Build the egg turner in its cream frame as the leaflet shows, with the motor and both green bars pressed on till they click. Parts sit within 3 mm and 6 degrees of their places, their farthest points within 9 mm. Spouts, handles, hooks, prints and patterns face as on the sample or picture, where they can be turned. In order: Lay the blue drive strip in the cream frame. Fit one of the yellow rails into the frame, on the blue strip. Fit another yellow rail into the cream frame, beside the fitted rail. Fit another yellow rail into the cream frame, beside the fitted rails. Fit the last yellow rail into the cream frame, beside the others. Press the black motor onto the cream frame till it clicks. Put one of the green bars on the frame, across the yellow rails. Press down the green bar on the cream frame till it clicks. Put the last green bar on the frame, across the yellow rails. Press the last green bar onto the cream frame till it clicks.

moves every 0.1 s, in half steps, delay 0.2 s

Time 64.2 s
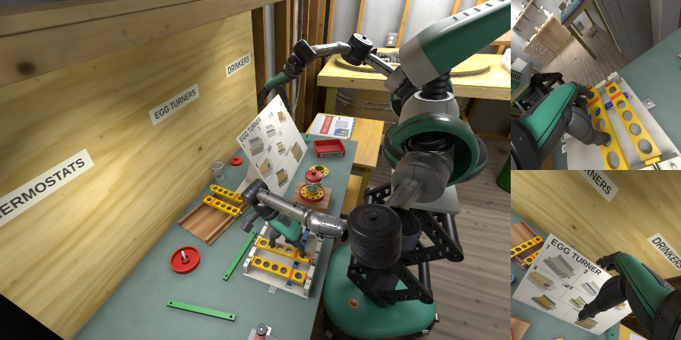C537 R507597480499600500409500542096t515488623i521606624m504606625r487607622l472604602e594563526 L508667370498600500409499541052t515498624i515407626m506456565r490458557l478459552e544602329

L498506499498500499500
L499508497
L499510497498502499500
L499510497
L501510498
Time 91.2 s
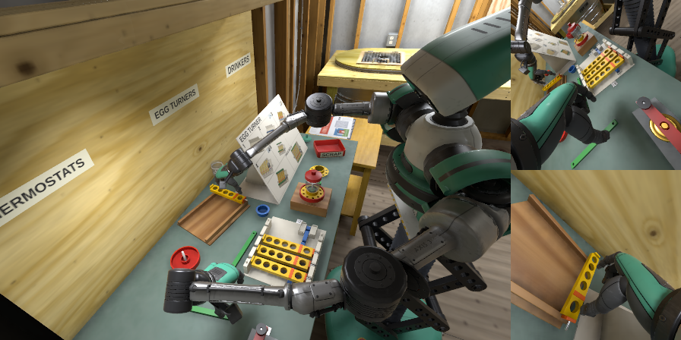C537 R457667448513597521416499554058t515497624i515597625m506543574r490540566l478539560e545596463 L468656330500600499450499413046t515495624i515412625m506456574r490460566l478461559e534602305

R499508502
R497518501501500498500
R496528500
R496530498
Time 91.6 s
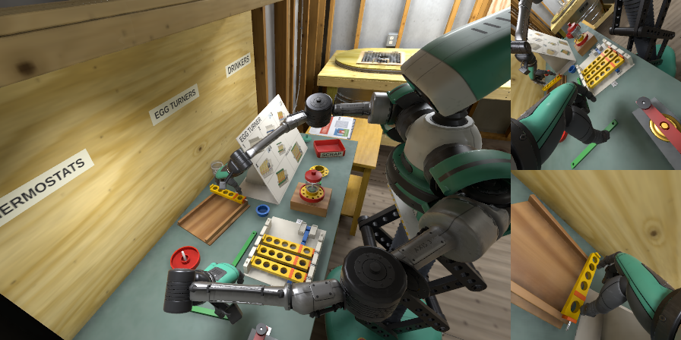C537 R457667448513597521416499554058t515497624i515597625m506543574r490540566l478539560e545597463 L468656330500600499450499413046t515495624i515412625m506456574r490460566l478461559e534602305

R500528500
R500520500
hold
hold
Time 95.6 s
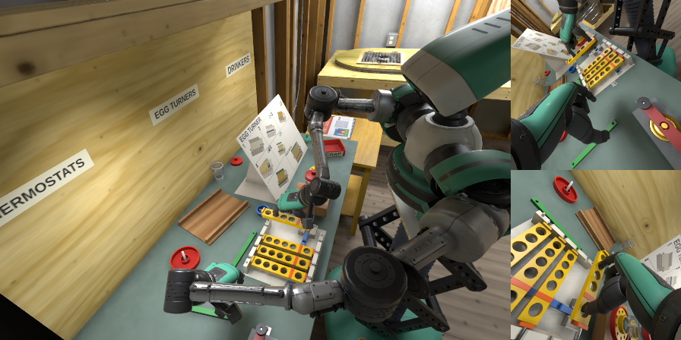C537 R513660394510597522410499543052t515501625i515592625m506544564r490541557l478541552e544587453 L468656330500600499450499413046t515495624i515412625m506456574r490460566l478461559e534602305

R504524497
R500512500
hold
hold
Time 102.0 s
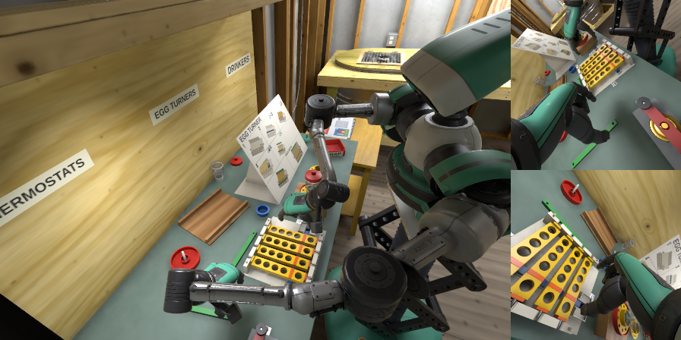C537 R516659390510597521409500542058t515497624i515597625m506543574r490540566l479539560e543593452 L468656330500600499450499413046t515495624i515412625m506456574r490460566l478461559e534602305

Rt501493499i505506499m498556542r495551552l496531547
Rm499549522r497564535l493562534
Rm500528506r500546512l494557512
Rm500514500r502523499
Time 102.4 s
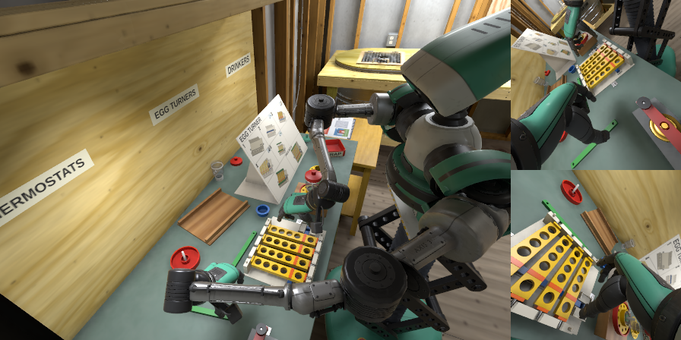C537 R516659390510597521409500542084t515490624i520604625m504573620r488554611l479543593e543593452 L468656330500600499450499413046t515495624i515412625m506456574r490460566l478461559e534602305

Rr501509499l499513494
hold
hold
hold
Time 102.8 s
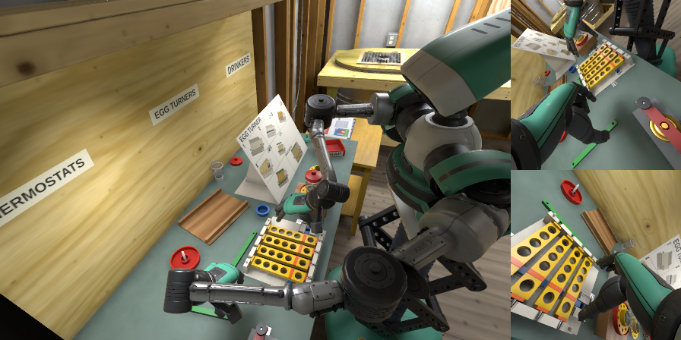C537 R516659390510597521409500542096t516488623i521606624m504605626r488605622l473600604e543593452 L468656330500600499450499413046t515495624i515412625m506456574r490460566l478461559e534602305

hold
hold
hold
hold
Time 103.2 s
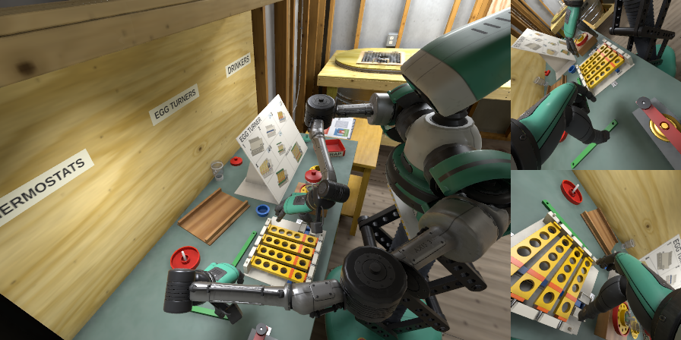C537 R516659390510597521409500542096t516488623i521606624m504606626r488607622l472603603e543593452 L468656330500600499450499413046t515495624i515412625m506456574r490460566l478461559e534602305

hold
hold
hold
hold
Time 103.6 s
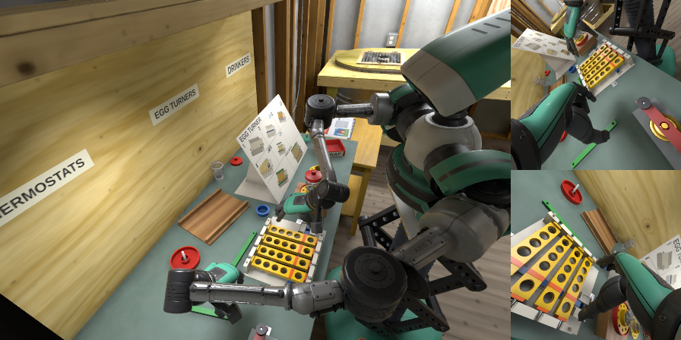C537 R516659390510597521409500542096t516488623i521606624m504606626r488607622l472603603e543593452 L468656330500600499450499413046t515495624i515412625m506456574r490460566l478461559e534602305

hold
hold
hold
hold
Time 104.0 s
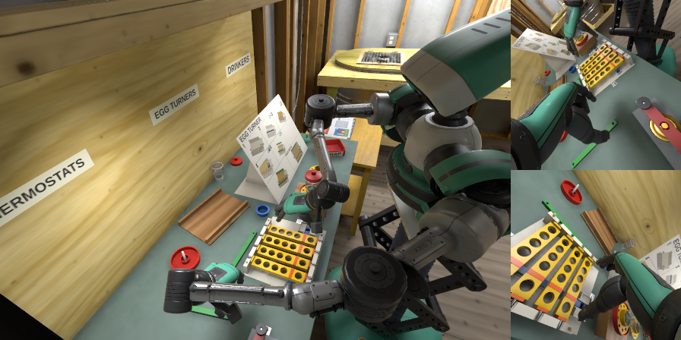C537 R516659390510597521409500542096t516488623i521606624m504606626r488607622l472603603e543593452 L468656330500600499450499413046t515495624i515412625m506456574r490460566l478461559e534602305

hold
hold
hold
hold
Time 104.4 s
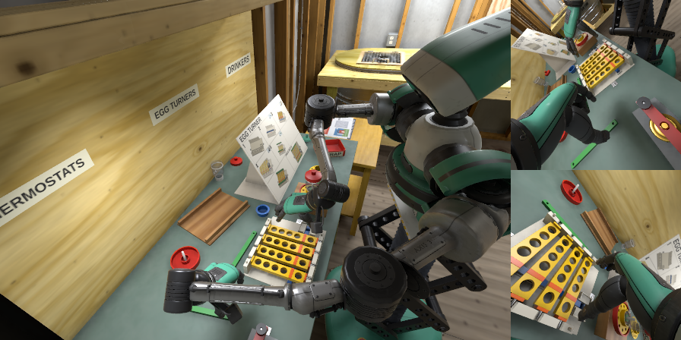C537 R516659390510597521409500542096t516488623i521606624m504606626r488607622l472603603e543593452 L468656330500600499450499413046t515495624i515412625m506456574r490460566l478461559e534602305

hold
R499494511500502500500
R497488525498506499500t499507501i500494501m500497499r500497500l500497501
R492480549496512500500t499513501i500489501m500492499r500492500l500493504
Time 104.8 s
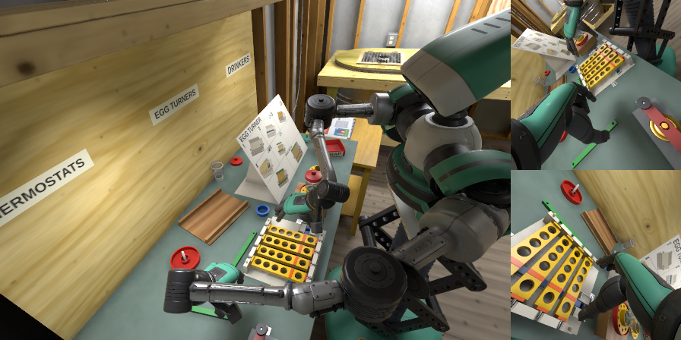C537 R516659390510597521409500542096t516488623i521606624m504606626r488607622l472603603e543593452 L468656330500600499450499413046t515495624i515412625m506456574r490460566l478461559e534602305

R489472570493516501500t500516501i500486501m500489500r500489500l500490505e512468563
R486464591490520502500t500513500i500488500m500487500r500489499l500489504e522446584
R484460603488522501500t500513500i500488500m500487500r500489500l500490502e532442591
R484458608488524501500t500507500i500489500m500488500r500489500l500493501e541456595
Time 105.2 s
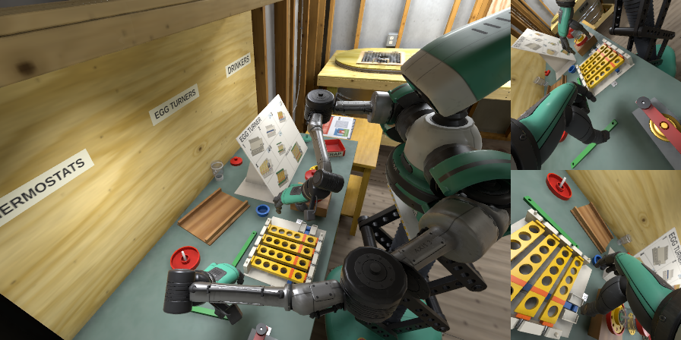C537 R515655399511598518412501548082t515500624i521594625m504599625r488599622l472596607e545590461 L468656330500600499450499413046t515495624i515412625m506456574r490460566l478461559e534602305

R482456607488524501500t500508500i500495500m500488500r500488500l500495500e548478596
R482456607490524502500t500505500i500495500m500495500r500490500l500495500e552488591
R486460609490524502500m500495500r500495500e557490585
R496462607490520502500t500501500i500498500m500499500r500497500
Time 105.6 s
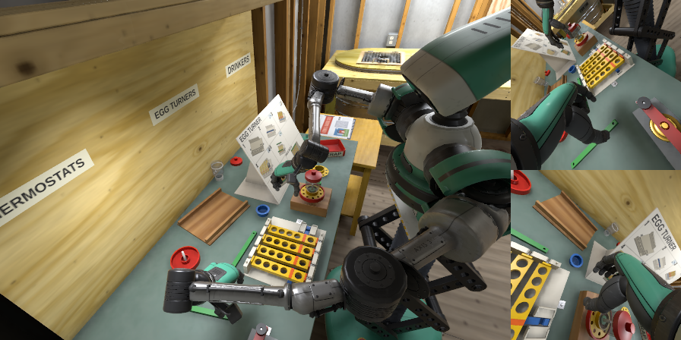C537 R511646420512599507422505562055t515512624i521581626m504583625r488584622l473584609e553581481 L468656330500600499450499413046t515495624i515412625m506456574r490460566l478461559e534602305

R505464606492518503500t500506500i500496500m500498500r500499500
R518472606494514504500t499500500i500499500
R527474606494510504500t500504500i500497500m500498500
R536478606494508504500t500498500i500501500m500499500
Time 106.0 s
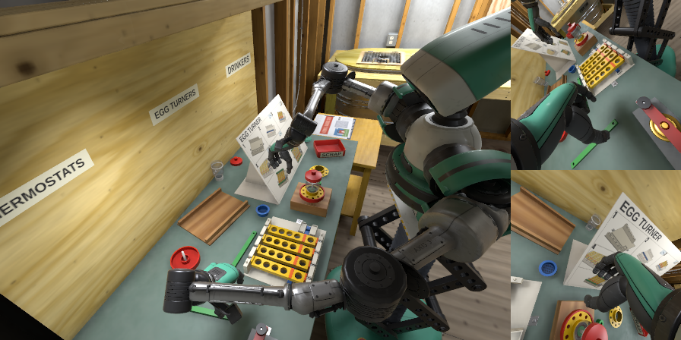C537 R510639443510599498432509572048t515516624i521578626m504579625r488578622l473580609e567579499 L468656330500600499450499413046t515495624i515412625m506456574r490460566l478461559e534602305

R538480607495508502500
R541480606495506502500
R541480606495506502500
R541480606496506505500
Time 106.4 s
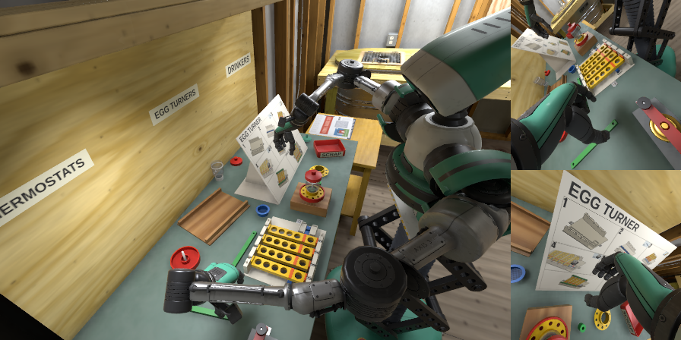C537 R516634465507599492436510576045t515517624i521577626m504578625r488578622l473580609e587582513 L468656330500600499450499413046t515495624i515412625m506456574r490460566l478461559e534602305

R540480607496508505500
R538480607496508503500
R538484607495510502500
R538488607496512503500
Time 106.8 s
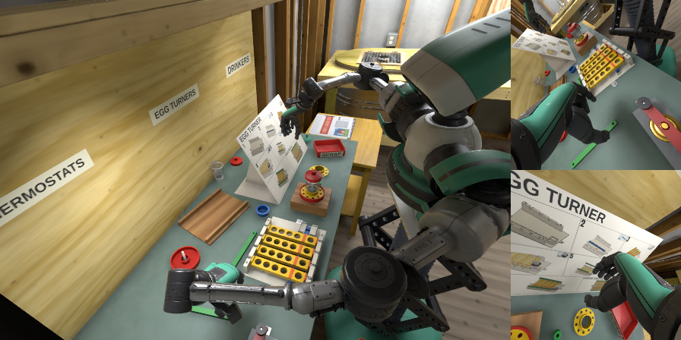C537 R525630487504599488440512579046t515516624i521578626m504578625r488578622l473580609e610589520 L468656330500600499450499413046t515495624i515412625m506456574r490460566l478461559e534602305

R536492601496514503500
R523494564
R509496524499504502500
hold
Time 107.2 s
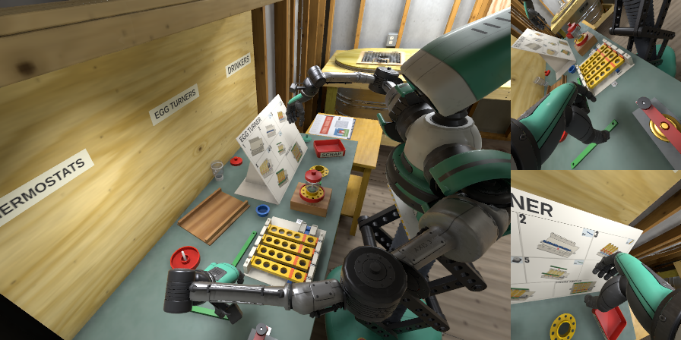C537 R533627509501599484446513583046t515516624i521578626m504578625r488578622l473580609e626594520 L468656330500600499450499413046t515495624i515412625m506456574r490460566l478461559e534602305

hold
hold
hold
R514498544499508502500
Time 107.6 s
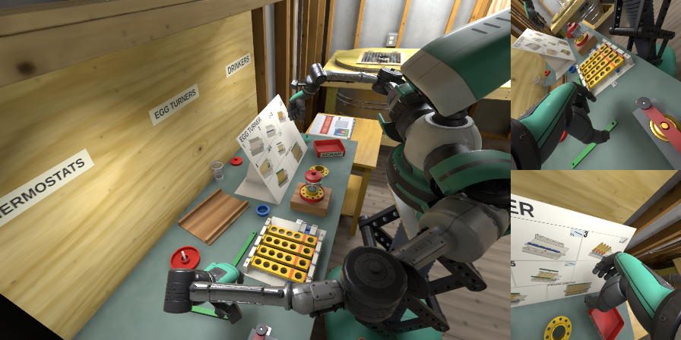C537 R533627512500599484447513584046t515516624i521578626m504578625r488578622l473580609e628595520 L468656330500600499450499413046t515495624i515412625m506456574r490460566l478461559e534602305

R529496589496516503500
R538496611496518505500e541518488
R536498610496518505500e534520489
R533500608496518503500e519516493
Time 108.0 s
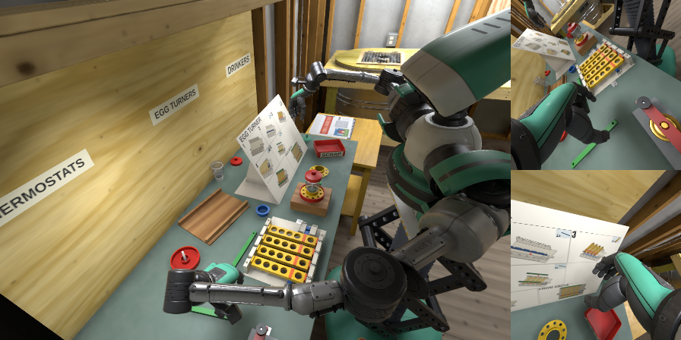C537 R536626521498599483452514587047t515516624i521578626m504578625r488578622l473580609e632596519 L468656330500600499450499413046t515495624i515412625m506456574r490460566l478461559e534602305

R523502606498518504500
R505514602498516504500
R489526597499512502500
R470538592501510503500
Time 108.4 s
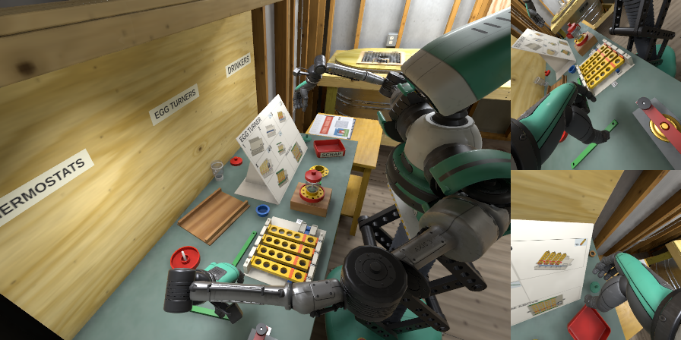C537 R542626544493598480463516591047t515516624i521578626m504578625r488578622l473580609e637599517 L468656330500600499450499413046t515495624i515412625m506456574r490460566l478461559e534602305

R455548589502508501500
R447550588502508501500
R445550587502508501500
R444552586504508502500
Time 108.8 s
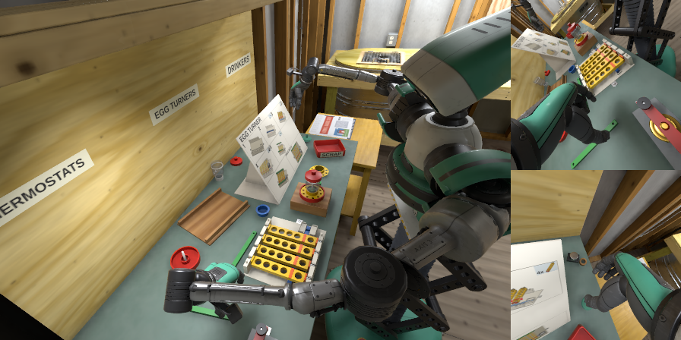C537 R537633563490597480469516594047t515516624i521578626m504578625r488578622l473580609e629596519 L468656330500600499450499413046t515495624i515412625m506456574r490460566l478461559e534602305

R444552584504506502500
R445552574503502504500
R448552557506494505500
R451554530512482508500
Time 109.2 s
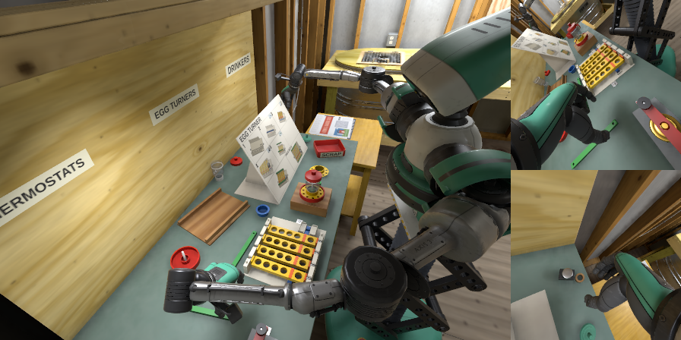C537 R526644582489597480474516595047t515516624i521578626m504578625r488578622l473580609e610592520 L468656330500600499450499413046t515495624i515412625m506456574r490460566l478461559e534602305

R454554505513470510500
R459550483514464513500
R467546471514462513500
R477536474508470511500
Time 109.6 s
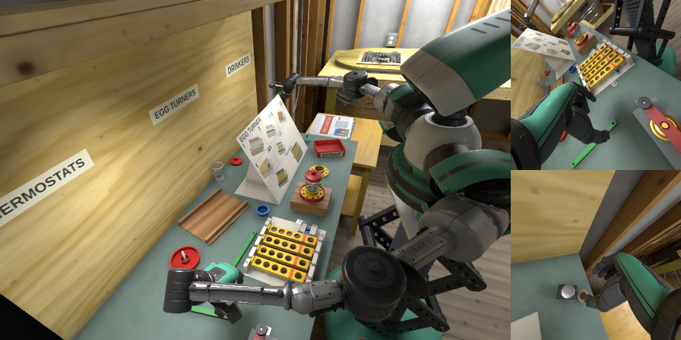C537 R516655589487598484462510592047t515516624i521578626m504578625r488578622l473580609e595596517 L468656330500600499450499413046t515495624i515412625m506456574r490460566l478461559e534602305

R485526480506480507500
R492514489503490504500
hold
hold
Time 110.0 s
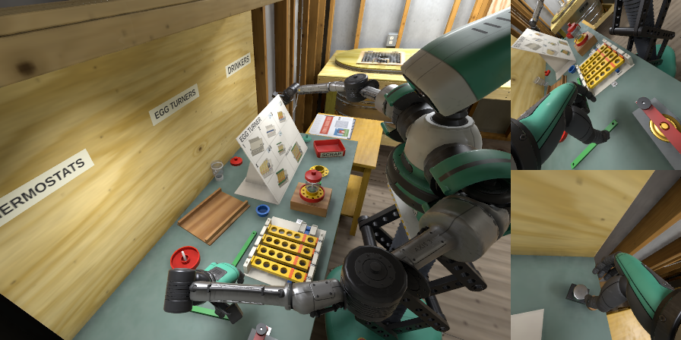C537 R511663585483598488443500582047t515516624i521578626m504578625r488578622l473580609e598599518 L468656330500600499450499413046t515495624i515412625m506456574r490460566l478461559e534602305

hold
hold
hold
hold
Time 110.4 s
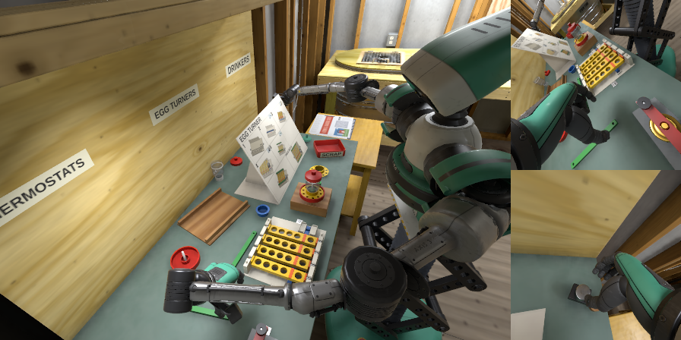C537 R511663585482598488442500582047t515516624i521578626m504578625r488578622l473580609e598599518 L468656330500600499450499413046t515495624i515412625m506456574r490460566l478461559e534602305

hold
R501498498
hold
hold
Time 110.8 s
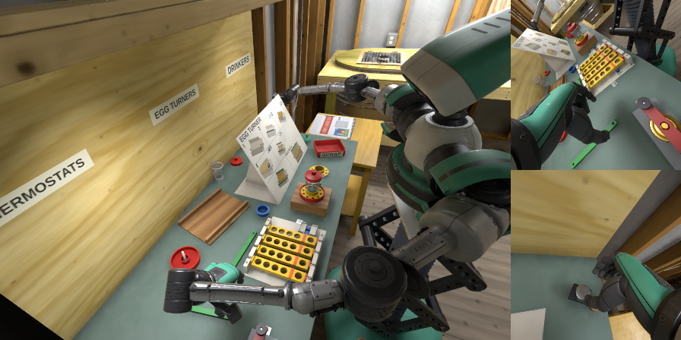C537 R511663585482598488442500582047t515516624i521578626m504578625r488578622l473580609e598599518 L468656330500600499450499413046t515495624i515412625m506456574r490460566l478461559e534602305

hold
hold
R499508493
R500516487
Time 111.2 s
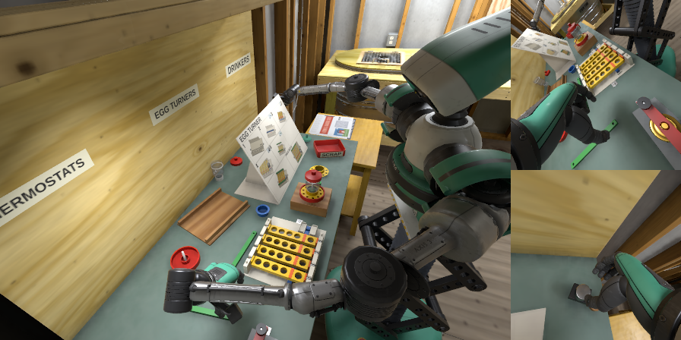C537 R511663584482598488442500582047t515516624i521578626m504578625r488578622l473580609e598599518 L468656330500600499450499413046t515495624i515412625m506456574r490460566l478461559e534602305

R500524482
R500528480
R500532487e498500499
R503530495
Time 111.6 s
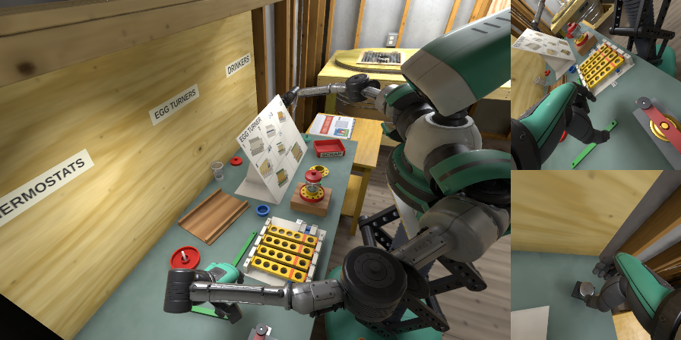C537 R511666582482598488442500582047t515516624i521578626m504578625r488578622l473580609e599600518 L468656330500600499450499413046t515495624i515412625m506456574r490460566l478461559e534602305

R500520500
R500516500
hold
hold
